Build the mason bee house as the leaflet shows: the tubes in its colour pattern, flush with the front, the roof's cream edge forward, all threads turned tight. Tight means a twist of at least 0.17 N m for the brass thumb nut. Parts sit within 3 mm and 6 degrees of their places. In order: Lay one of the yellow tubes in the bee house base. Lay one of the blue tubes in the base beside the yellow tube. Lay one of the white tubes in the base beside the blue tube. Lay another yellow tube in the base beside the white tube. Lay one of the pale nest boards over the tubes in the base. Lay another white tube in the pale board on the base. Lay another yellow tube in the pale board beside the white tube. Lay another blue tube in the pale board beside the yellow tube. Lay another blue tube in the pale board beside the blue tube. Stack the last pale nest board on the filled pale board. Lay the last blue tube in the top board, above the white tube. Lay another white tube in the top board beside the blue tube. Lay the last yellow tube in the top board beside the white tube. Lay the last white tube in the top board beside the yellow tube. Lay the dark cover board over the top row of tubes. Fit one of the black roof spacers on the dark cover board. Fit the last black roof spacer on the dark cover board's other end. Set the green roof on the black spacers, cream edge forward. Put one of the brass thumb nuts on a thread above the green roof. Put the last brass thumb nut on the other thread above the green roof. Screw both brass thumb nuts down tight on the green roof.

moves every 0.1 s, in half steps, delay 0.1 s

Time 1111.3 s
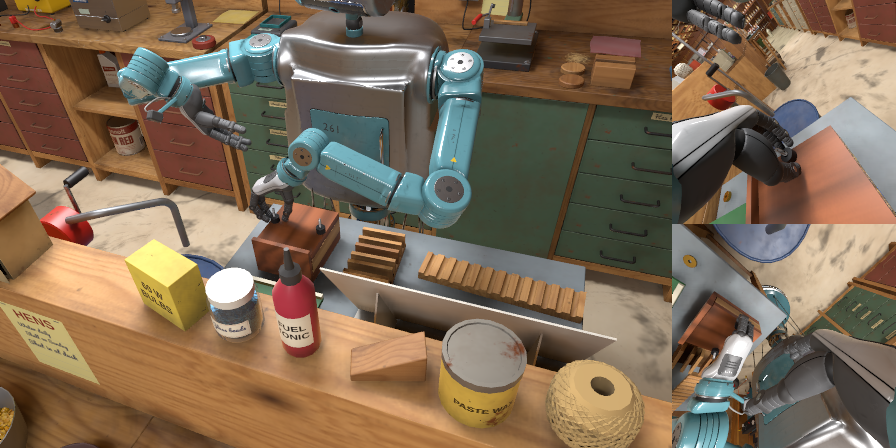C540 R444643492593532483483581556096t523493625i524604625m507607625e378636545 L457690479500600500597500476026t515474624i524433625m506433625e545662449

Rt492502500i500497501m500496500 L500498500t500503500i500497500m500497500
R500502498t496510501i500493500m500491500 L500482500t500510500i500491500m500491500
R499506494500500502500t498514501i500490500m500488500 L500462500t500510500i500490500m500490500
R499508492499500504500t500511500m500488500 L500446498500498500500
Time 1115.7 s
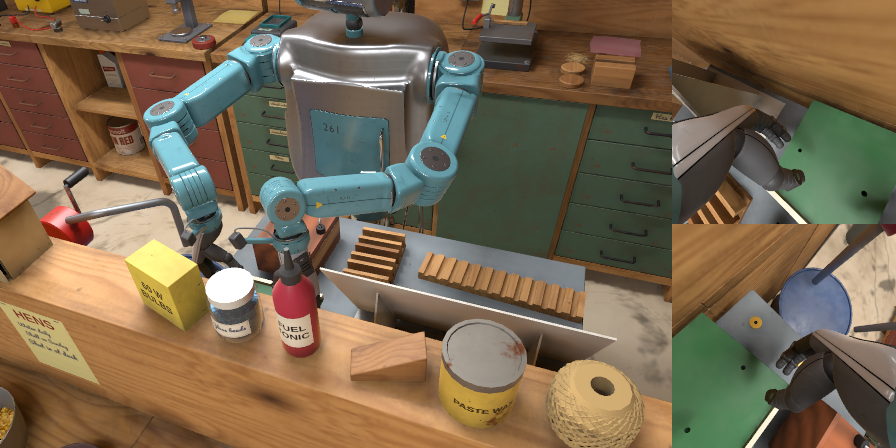C540 R438695432558579479428562532034t515522624i524572625m507571625e404642502 L469690409462590523432456558046t515484624i524423625m506423625e534644447

R499514482497500506500 L505508470507464497500
R498512486497500506500 L505518472507466497500
R498510488 L504528476507470497500
R500508490497500504500 L503536484502482498500e469492517
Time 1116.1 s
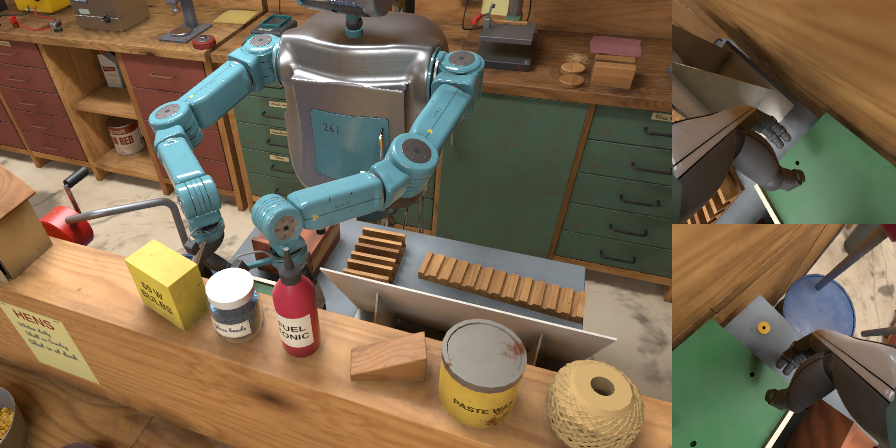C540 R438698429555580478426559531034t515522624i524572625m507571625e407643500 L470693403458589519419454537046t515484624i524423625m506423625e525641451

R499504494 L501536494500492500500e488500508
R500502498 L503522496e498504502
hold
R500500500 L500502500
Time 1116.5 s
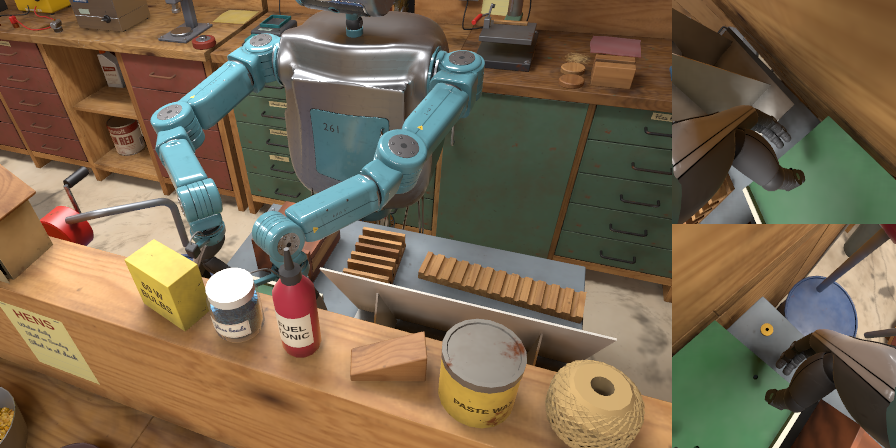C540 R438699428554581477425559531034t515522624i524572625m507571625e408643500 L470698402458589517418454534046t515484624i524423625m506423625e523641452

hold
hold
hold
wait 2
Le498492498
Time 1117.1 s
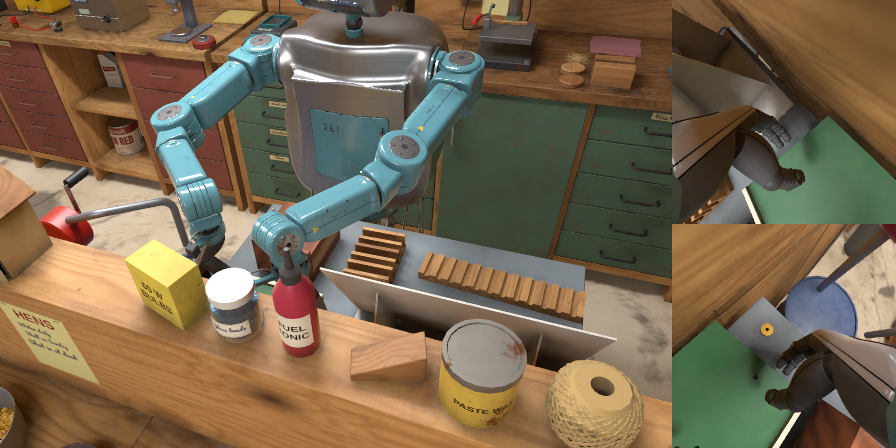C540 R438698428554581477425559531034t515522624i524572625m507571625e408643500 L470698402458589517418454534046t515484624i524423625m506423625e524641452

hold
Le499482496
hold
Le498482498
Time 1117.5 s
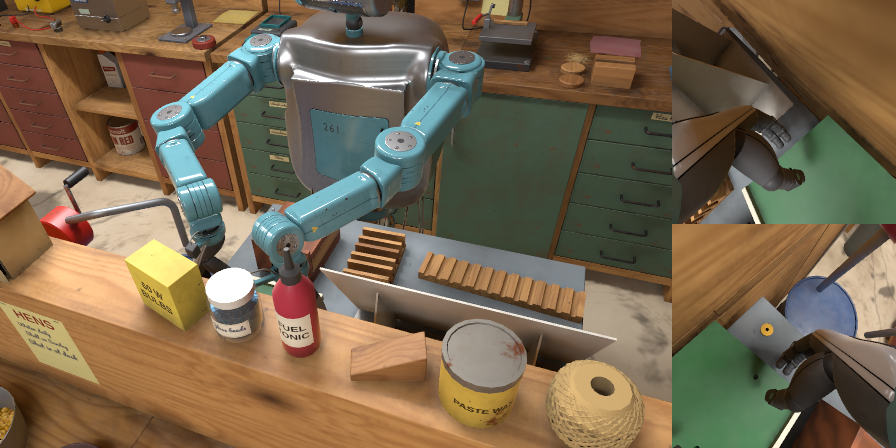C540 R438698428554581477425559531034t515522624i524572625m507571625e408643500 L470698402458589517418455534046t515484624i524423625m506423625e524638451

hold
hold
hold
R500508498 L498508500
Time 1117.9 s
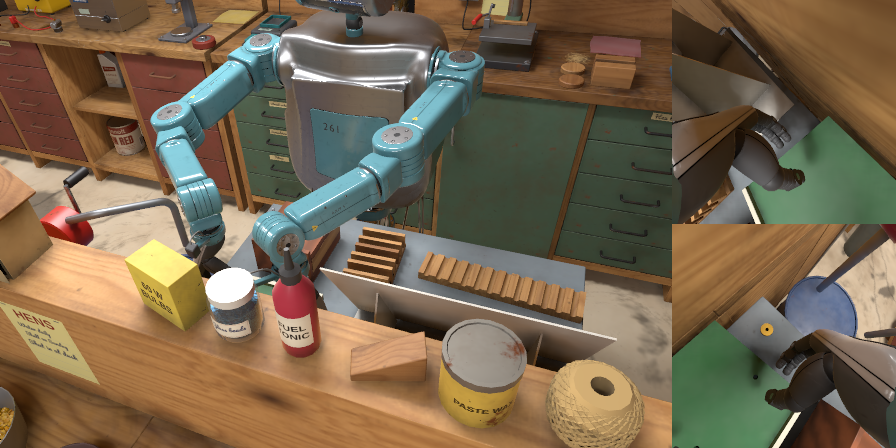C540 R438699428554581477425559531034t515522624i524572625m507571625e408643500 L470698402458589517418455534046t515484624i524423625m506423625e524637451

R498518498 L498518500
R498526498500498500500 L500526500
R498528498 L500526500
R500524500 L498524500
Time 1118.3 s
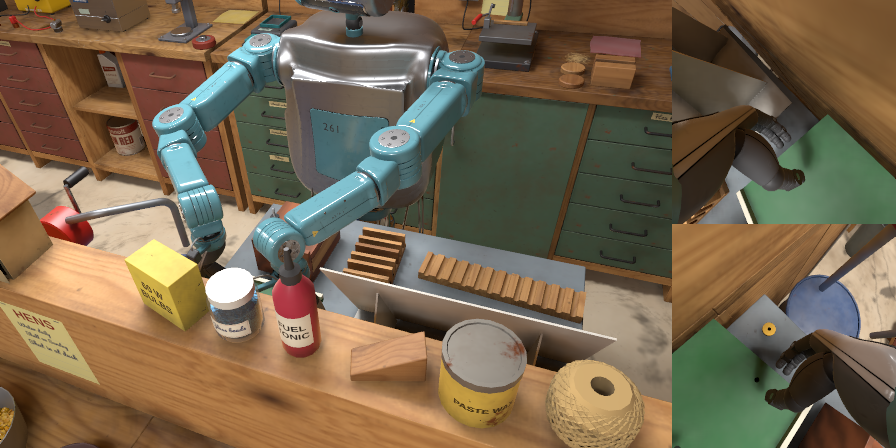C540 R438703428555581478425559530034t515522624i524572625m507571625e409645500 L470703402458589517418454534046t515484624i524423625m506423625e522639453

R500520500 L498520502
R504514499 L496514501
R509510495 L491510503
R511504496 L489506506
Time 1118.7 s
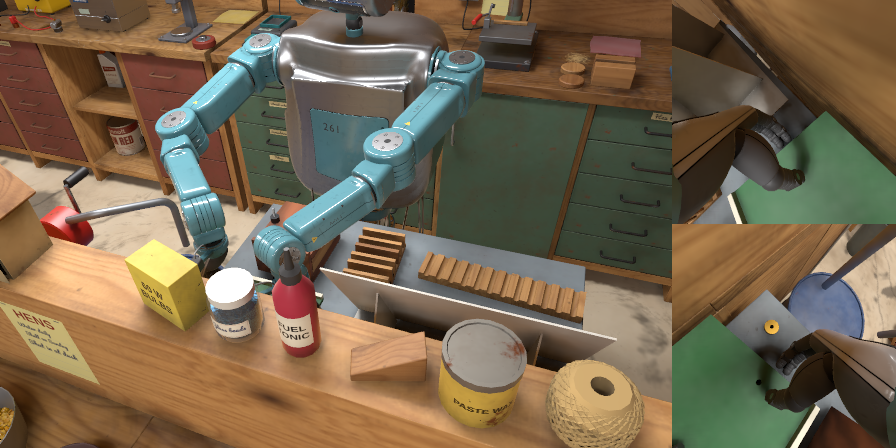C540 R438707427555581478425559530034t515522624i524572625m507571625e410647500 L469706403458589517418454534046t515484624i524423625m506423625e518641456

R511502496t500503500i500498500m500498500 L490502509t500497500i500503500m500503500
R507500497502502500500t500505500i500496500m500496500 L495500503t500495500i500505500m500505500
Ri500496500 L498498498t500495500m500505500
Rt500501500i500496500m500496500 L496500497500502500500t500495500i500505500m500505500
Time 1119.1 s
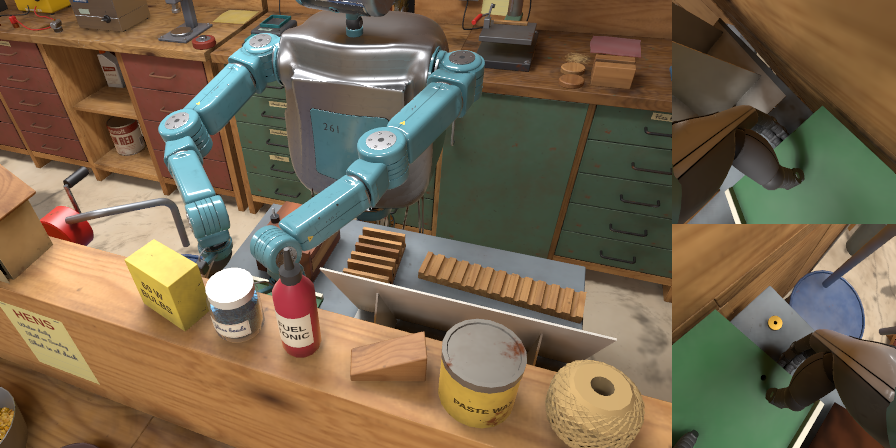C540 R440707427554581478425559531028t515525624i524568625m507568625e411647498 L468706403458589517418454534039t515481624i524427625m506427625e516641457

Rt500498500i500496500m500496500 L498500500t500496500i500504500m500505500
Ri500496500m500496500 Lt500496500e500500500
Rt500502500i500501500m500501500 Lt500498500i500501500m500501500
Rt500508499i500499500m500499500 Lt501494499i500503499m500501499
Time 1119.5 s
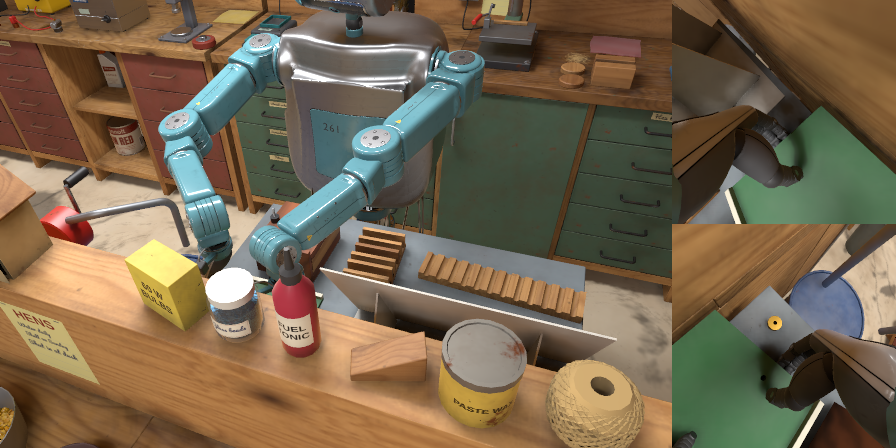C540 R440707427554581478425559531025t515524624i524565625m507564625e411647498 L467706403458589518418454535034t515479625i524429626m506431625e515641458

Rt500510498i500498499m500498499 Lt501489498i499505499m500503499
Rt500507498m500498499 Lt501488498i499506499
R500490500t500505499i500497499m500498499 L500490500t501488498i499507499m500505499e510494491
R500472500t501505499i499496499m500497499 L500472500t501488498e519484481
